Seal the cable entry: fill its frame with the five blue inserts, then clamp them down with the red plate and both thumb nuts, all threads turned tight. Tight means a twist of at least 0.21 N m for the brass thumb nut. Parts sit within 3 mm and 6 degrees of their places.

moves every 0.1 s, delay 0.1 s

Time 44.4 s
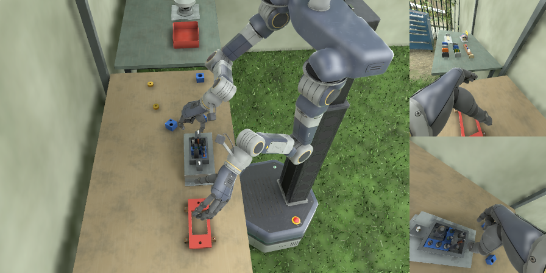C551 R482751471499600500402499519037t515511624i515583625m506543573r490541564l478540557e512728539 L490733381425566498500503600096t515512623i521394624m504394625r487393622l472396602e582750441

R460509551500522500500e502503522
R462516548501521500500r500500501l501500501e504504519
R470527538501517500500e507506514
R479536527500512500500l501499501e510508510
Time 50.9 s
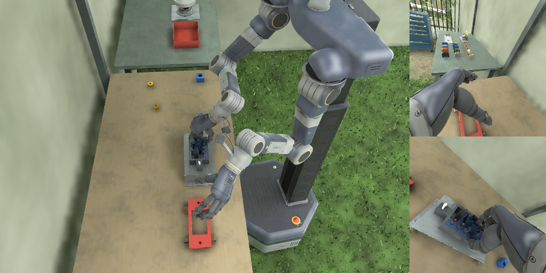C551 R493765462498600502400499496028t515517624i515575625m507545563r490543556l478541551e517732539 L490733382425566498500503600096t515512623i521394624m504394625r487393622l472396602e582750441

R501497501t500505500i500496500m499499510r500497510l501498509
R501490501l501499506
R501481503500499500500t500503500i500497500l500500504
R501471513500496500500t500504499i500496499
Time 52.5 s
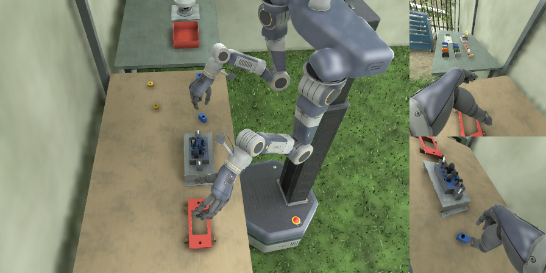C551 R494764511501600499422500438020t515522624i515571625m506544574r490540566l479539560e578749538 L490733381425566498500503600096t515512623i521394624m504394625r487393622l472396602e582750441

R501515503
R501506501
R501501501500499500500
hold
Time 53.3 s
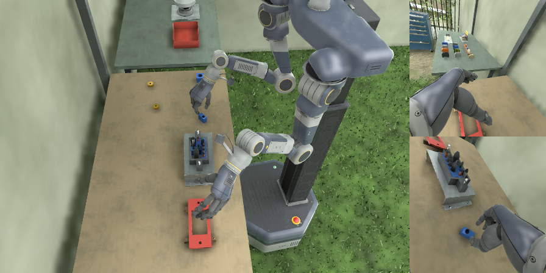C551 R494772512501600499423500436017t515524624i515569625m506544574r490540566l479539560e583746531 L490733382425566498500503600096t515512623i521394624m504394625r487393622l472396602e582750441

R501519501501500501500t500504500i500495500
R501515501t500503500i500495500
R501510500t500503500i500495500
Rt500504500i500495500
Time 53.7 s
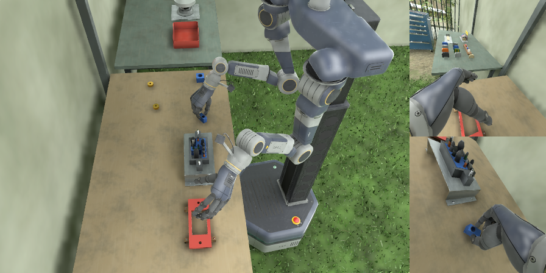C551 R494780512500600500423500436009t515529624i515563626m506544574r490540566l479539560e587745528 L490733382425566498500503600096t515512623i521394624m504394625r487393622l472396602e582750441

Ri501494500
Rt500502499i500496499
R501500501t501509497i502490496m500500498r500500498l500500498
Rt502516495i503485494m500500497r500500497l501500497
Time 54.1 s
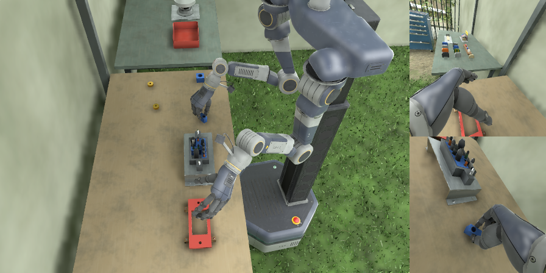C551 R494781512500600500423500436007t515530624i515560626m506544574r490540566l479539560e587744528 L490733382425566498500503600096t515512623i521394624m504394625r487393622l472396602e582750441

Rt502517494i503485494m500500497
Rt502517495m500500497r500500497l501501497
Ri502485494m500500497r500500497
R500498501m500500497l500500498
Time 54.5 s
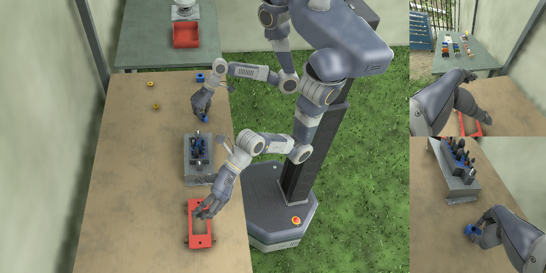C551 R494781512500600500423500436005t515531624i517560625m506544571r490540562l479540556e587744528 L490733382425566498500503600096t515512623i521394624m504394625r487393622l472396602e582750441

R501488501m500500497r500500497l500500498e496502501
R501476500500499500500e491504506
R499464496500494500500m500500497r500501497l500501498e478511523
R498456493499489500500
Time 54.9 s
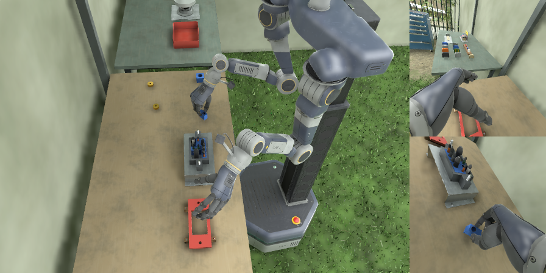C551 R494773512500600500425500434005t515531624i517560625m506544567r490540559l479540554e586745529 L490733382425566498500503600096t515512623i521394624m504394625r487393622l472396602e582750441

R499458490499484500500m500500497l500501498
R499468486500478500500m500500497r499501498
R499475483500474499500e433492563
R498477481499471499500
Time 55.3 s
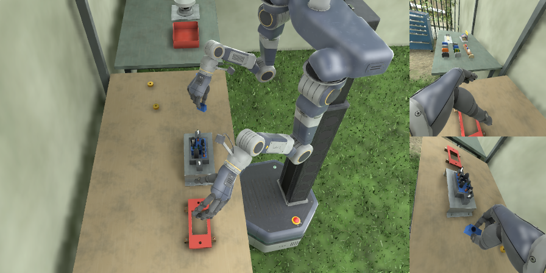C551 R493757507500600501446501416005t515531624i517560625m506544564r490541557l478541551e565750554 L490733382425566498500503600096t515512623i521394624m504394625r487393622l472396602e582750441

R496480474499464500500m500501499r500502499l500501499
R496484469499456500500
R495489466498452500500
R494494465498451500500
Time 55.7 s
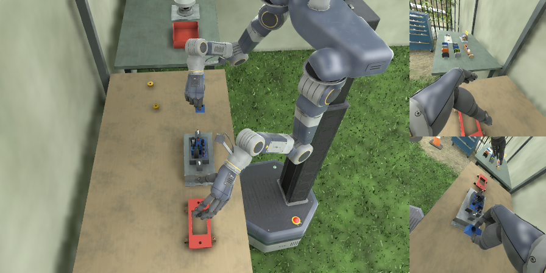C551 R491749495500600501503501400006t515531624i517560625m506545562r490543556l478542550e534739570 L490733382425566498500503600096t515512623i521394624m504394625r487393622l472396602e582750441

R494498465498451500500
R495499465498451500500
R496500465498451500500
R496501466499451501500
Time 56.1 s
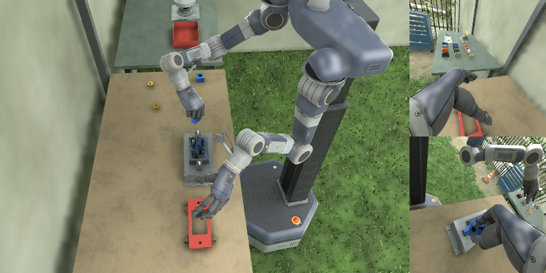C551 R488748479501600499571499429006t515531624i517560625m506545562r490543556l478542550e509723558 L490733382425566498500503600096t515512623i521394624m504394625r487393622l472396602e582750441

R496502469499455501500
R497503472499459501500
R498504479499469501500
R499504487499480501500t503516495 L501499501
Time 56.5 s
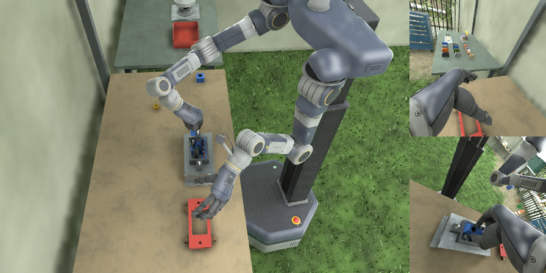C551 R486749466501600499599499488006t515531624i517560625m506545562r490543556l478542550e499707532 L490733381425566498500503600096t515512623i521394624m504394625r487393622l472396602e582750441

R499503496499490501500
R500501501
hold
hold
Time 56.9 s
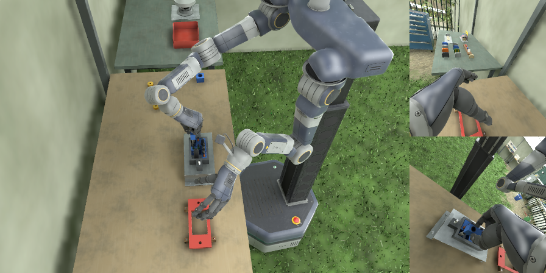C551 R485751463500600498600500501006t516531624i517560625m506545562r490543556l478542550e499702523 L490733381425566498500503600096t515512623i521394624m504394625r487393622l472396602e582750441

hold
hold
R501503501499499500500
R501506501498499500500
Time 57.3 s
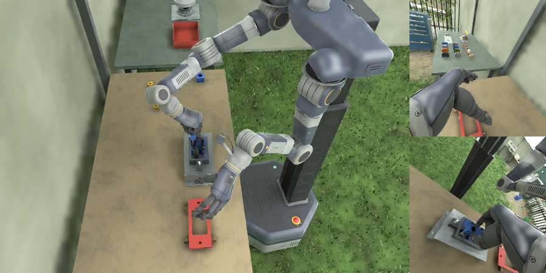C551 R485751463500600498600500501006t516531624i517560625m506545562r490543556l478542550e499702523 L490733381425566498500503600096t515512623i521394624m504394625r487393622l472396602e582750441

R501509501498499500500
R501511501
R501512501e501500498
R501511501e500499498
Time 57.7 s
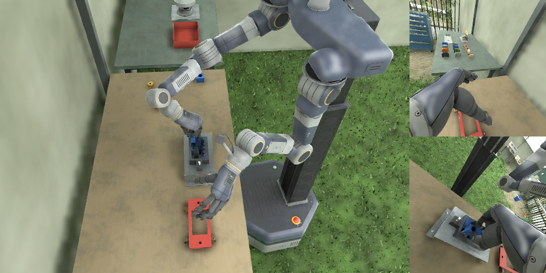C551 R485756463500600496600500502006t516531624i517560625m506545562r490543556l478542550e500704523 L490733381425566498500503600096t515512623i521394624m504394625r487393622l472396602e582750441

R501510501
R501508501
R501504501
hold
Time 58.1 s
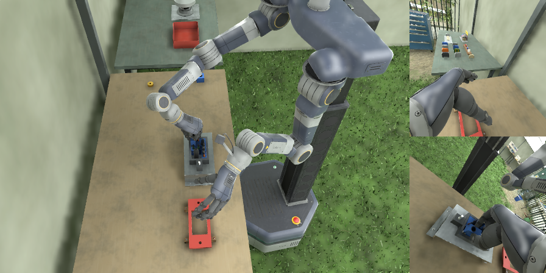C551 R485760463500600496600500503006t516531624i517560625m506545562r490543556l478542550e500705523 L490733381425566498500503600096t515512623i521394624m504394625r487393622l472396602e582750441

hold
hold
R501502501
R502506501500499500500
R502508502
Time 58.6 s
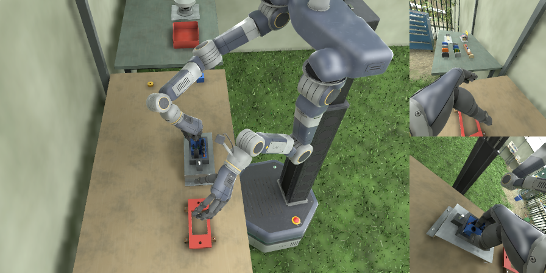C551 R485761463500600496600500503006t516531624i517560625m506545562r490543556l478542550e501705523 L490733381425566498500503600096t515512623i521394624m504394625r487393622l472396602e582750441

R501507502
R501504501
hold
hold
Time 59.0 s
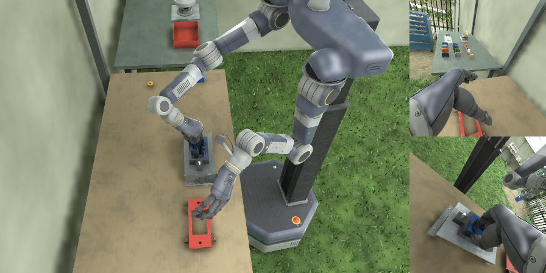C551 R486764463500600496600500503006t516531624i517560625m506545562r490543556l478542550e501706522 L490733381425566498500503600096t515512623i521394624m504394625r487393622l472396602e582750441

hold
Rt501509498i500492498
Rt499500500i500499500
Rt500498500i500501500
Rt500497500i500502500
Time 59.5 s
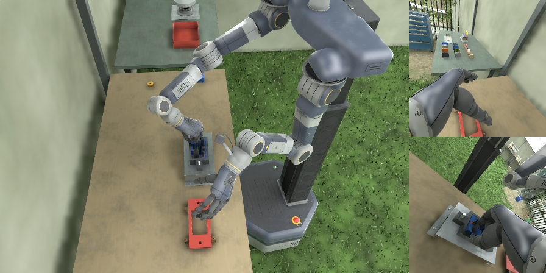C551 R486764463500600496600500503008t516530624i516561626m506545562r490543556l478542550e501706522 L490733381425566498500503600096t515512623i521394624m504394625r487393622l472396602e582750441

R501498501i500503500
R501497501i500502500
R501497501i500502500m500499503r500498502l500499502
Ri500502500m500499506r500499504l500499503
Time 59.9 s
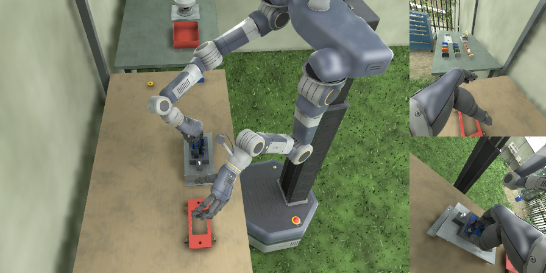C551 R486763463500600496600500503011t516528624i516564625m506545562r490543556l478542550e501706522 L490733381425566498500503600096t515512623i521394624m504394625r487393622l472396602e582750441

Rt499500500i499502500m500499509r500498507l501498506
Rl501499503
R501498501t499496500i499505500m500501504r500500504l501498503
R501489501t500487500i500512500m500500502r500500502l501499503
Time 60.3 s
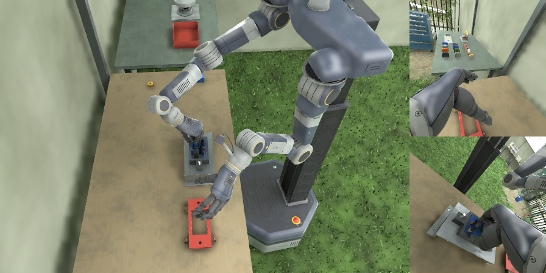C551 R485763463500600496600500503012t515528624i515566625m506544571r490541562l478540556e501705522 L490733381425566498500503600096t515512623i521394624m504394625r487393622l472396602e582750441

R502479505500501500500t500484500i500516500m500500502r500500502l500499504
R502474522500508500500i500513500r500500502l500500502
R502475542500515500500m500500502r500500502l500500501e490511558
R502484556500520499500i500502500r500499501e493508574
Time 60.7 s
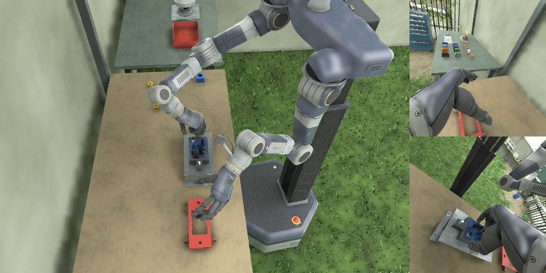C551 R486754469499600496600500495035t515512624i515582626m506544573r490541565l478539559e499706529 L490733381425566498500503600096t515512623i521394624m504394625r487393622l472396602e582750441

R503494564501523498500t500499500r500499501e503509578
R504498565501524498500e513509577
R505499564501524498500e524511571
R504500564501524499500e533514564
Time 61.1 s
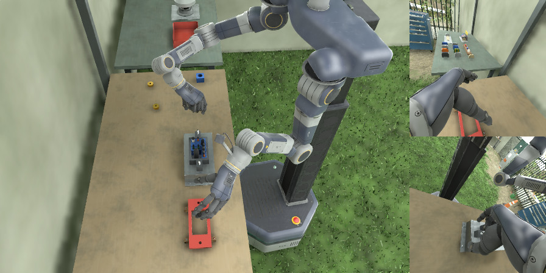C551 R487751497500600497592499461037t515511624i515583626m506544574r490540566l479539559e501711563 L490733382425566498500503600096t515512623i521394624m504394625r487393622l472396602e582750441

R503500563501524499500e536506561
R503500564501524499500e540502555
R503500565501524499500e546504546
R503501564501524499500e550507537
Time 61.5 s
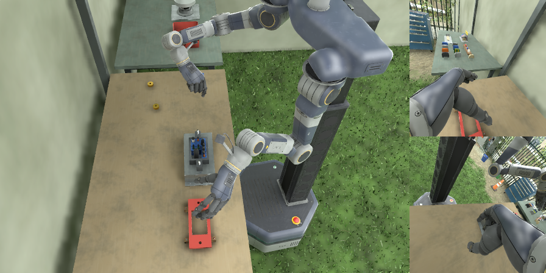C551 R489751525500600498571499430037t515511624i515583626m506544574r490540566l479539559e518714590 L490733382425566498500503600096t515512623i521394624m504394625r487393622l472396602e582750441

R503503563501524499500e550507529
R503505563501524499500e548505523
R503507563502523500500
R503512562502523500500
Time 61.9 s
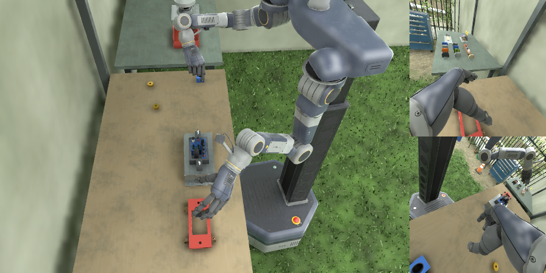C551 R490753553500600498541498409037t515511624i515583626m506544574r490540566l479539559e541718604 L490733382425566498500503600096t515512623i521394624m504394625r487393622l472396602e582750441

R503517559501522500500
R502524550501519500500e529505502
R502529538501515500500e520504499
R502526522501508500500
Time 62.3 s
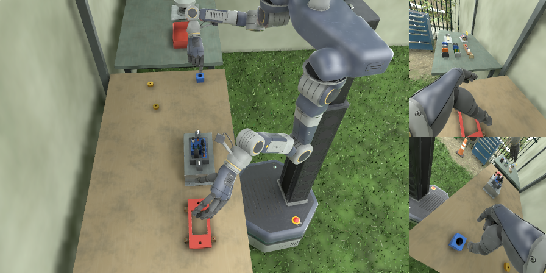C551 R491762578500600499510499401037t515511624i515583626m506544574r490540566l479539559e558721606 L490733382425566498500503600096t515512623i521394624m504394625r487393622l472396602e582750441

R501519508501503500500
R501510500
R501503499
hold
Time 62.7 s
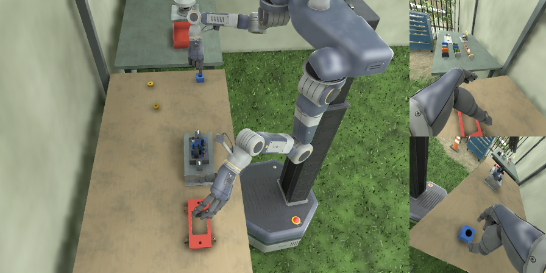C551 R491770581500600500505500400037t515511624i515583626m506544575r490540566l479539559e561723605 L490733382425566498500503600096t515512623i521394624m504394625r487393622l472396602e582750441

hold
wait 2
R501498498
hold
hold
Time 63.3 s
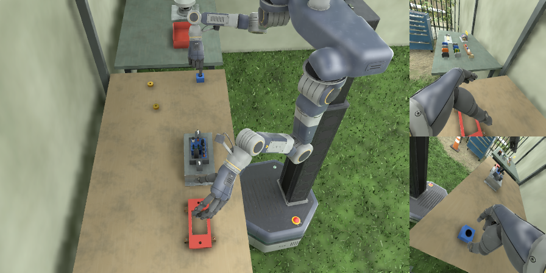C551 R491769581500600500505500400037t515511624i515583626m506544575r490540566l479539559e562723605 L490733382425566498500503600096t515512623i521394624m504394625r487393622l472396602e582750441

hold
R501509499t500505500i500495500
R501518499500499500500
R501521499t500505500i500495500
R501519500t500504500i500495500
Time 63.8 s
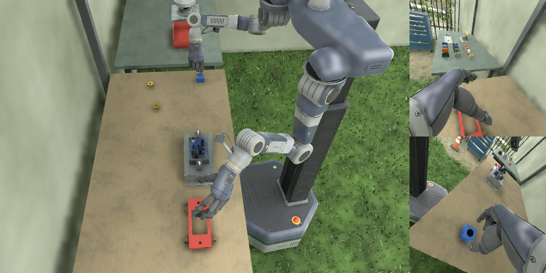C551 R492773581500600500506500400032t515514624i515579626m506544575r490540566l479539559e561724604 L490733382425566498500503600096t515512623i521394624m504394625r487393622l472396602e582750441

R501514500t500503500i500495500
R501509500t500503500i500495500
R501504499t500504500i500495500
R501501499t500504500i500494500
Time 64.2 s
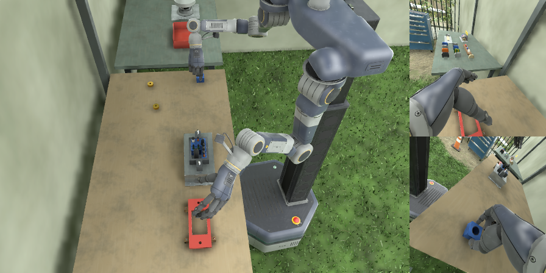C551 R491780581500600500506500400026t515518624i515574626m506544574r490540566l479539559e561726602 L490733382425566498500503600096t515512623i521394624m504394625r487393622l472396602e582750441

Rt500504500i500494500
Rt500503500i500496499
Rt501509498i501490497m500500497r500500498l500501499
Rt501516497i502485496r500500497l501500497
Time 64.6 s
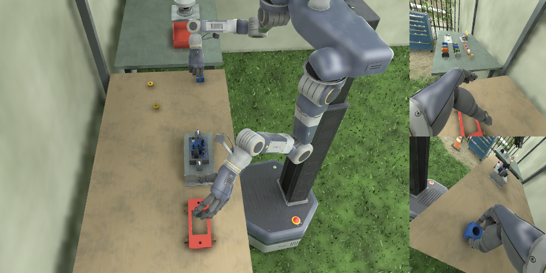C551 R491781581500600500506500400022t515520625i515570626m506544574r490540566l479539559e561726602 L490733382425566498500503600096t515512623i521394624m504394625r487393622l472396602e582750441

Rt501518496i502484496m500500497l501501497
Rt501518496i502483496m500500497r500500497
R501497500m500500497r500500497l501500498
R501488499m500500497l500500498
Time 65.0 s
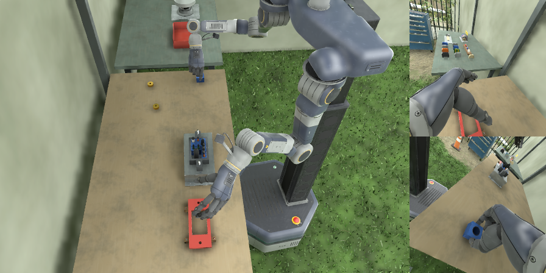C551 R491781581500600500506500400020t515521624i515569625m507544570r490540562l479540556e561726602 L490733382425566498500503600096t515512623i521394624m504394625r487393622l472396602e582750441

R501476497m500500497r500500497l500500498e500493507
R501462489e499490509
R501452478m500500497r500501497l500501498e497490508
R501453464e492494504
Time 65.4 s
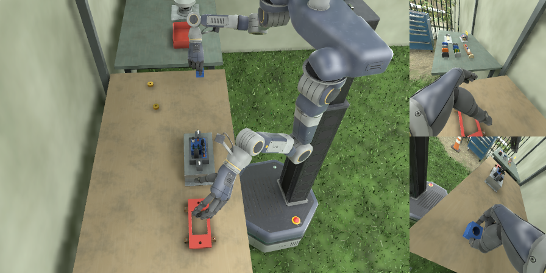C551 R491768578500600500506500400020t515521624i515569625m507544567r490540559l479540554e561723604 L490733382425566498500503600096t515512623i521394624m504394625r487393622l472396602e582750441

R501461451m500500497r500501498l500501498e487498500
R500471443e482502496
R500479439e477503493
R500486437m500501499r499501499l500501499e474504491
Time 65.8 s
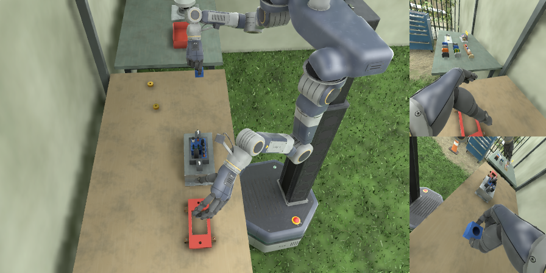C551 R491752556500600501507501400020t515521624i515569625m507544564r490541557l478541552e556722605 L490733382425566498500503600096t515512623i521394624m504394625r487393622l472396602e582750441

R501490436e470504488
R501493436500501500500e467503485
R501496436r500502499e464502481
R500498436e462501477
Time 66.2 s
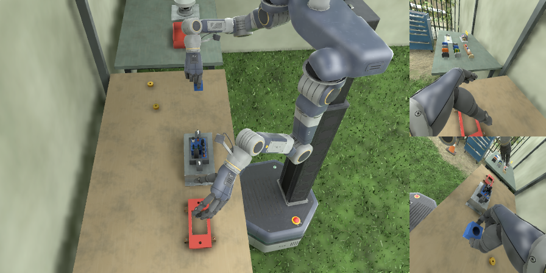C551 R490748527501600501506501400021t515521624i515569625m507545563r490542556l478542551e542723600 L490733382425566498500503600096t515512623i521394624m504394625r487393622l472396602e582750441

R500499435e461499473
R500500436e461497469
R500500436499501501500e462496465
R500500436e463494461
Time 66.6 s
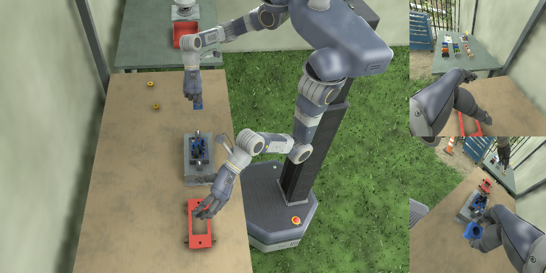C551 R490748499501600501506501400021t515521624i515569625m507545563r490543556l478542551e524722588 L490733382425566498500503600096t515512623i521394624m504394625r487393622l472396602e582750441

R499500436e466492456
R499501436e469490452
R499502437e474489450
R499503442e480489452
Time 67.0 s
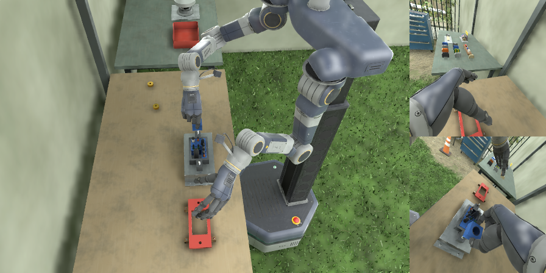C551 R489749470501600501506501400021t515521624i515569625m507545563r490543556l478542551e508719569 L490733382425566498500503600096t515512623i521394624m504394625r487393622l472396602e582750441

R499503448
R499504463
R498504478
R498502491
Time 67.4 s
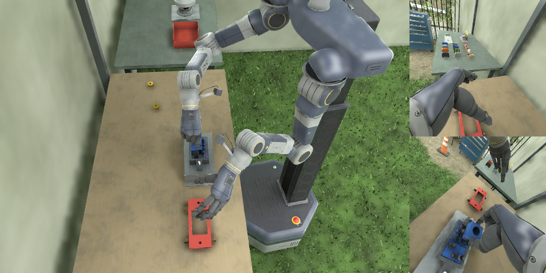C551 R489750449501600501505501400021t515521624i515569625m507545563r490543556l478542551e502715550 L490733381425566498500503600096t515512623i521394624m504394625r487393622l472396602e582750441

hold
hold
hold
hold
